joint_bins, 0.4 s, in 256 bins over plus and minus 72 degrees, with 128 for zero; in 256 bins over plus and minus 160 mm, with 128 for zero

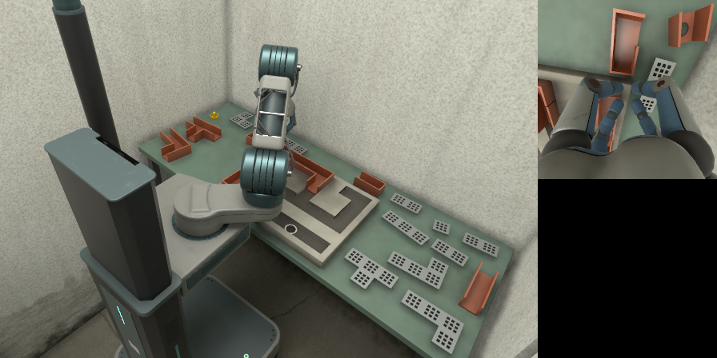R joints 45 -77 35 87 0 58 68, 556 113 89, 1 0 -100, 80 -60 0, 25, tips 0 -22 158, 22 0 157, 0 22 158, -22 0 158. Torso joints 564. Base. Camera -384 -527 857, 61 43 -66, 62 -78 6

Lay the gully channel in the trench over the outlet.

101 150 148 94 128 142 118 40 128 128 128 128 128 128 128 128 128 128 128 128 128 128 128 128
